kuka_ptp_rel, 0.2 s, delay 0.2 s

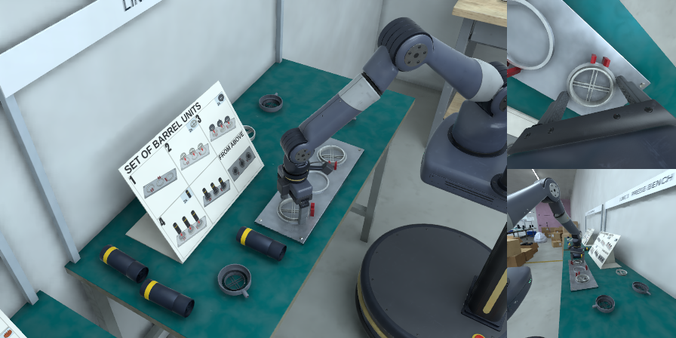R joints -50 64 65 0 52 -6, 418 431 32, 0 0 -100, -84 55 0, 95. Torso joints 544. Base. Camera 1 1272 1069, 39 -61 -69, -84 -54 -1

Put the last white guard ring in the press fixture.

PTP_REL {A1 1.74, A2 -2.85, A3 1.83, A4 -0.14, A5 0.69, A6 -0.50}
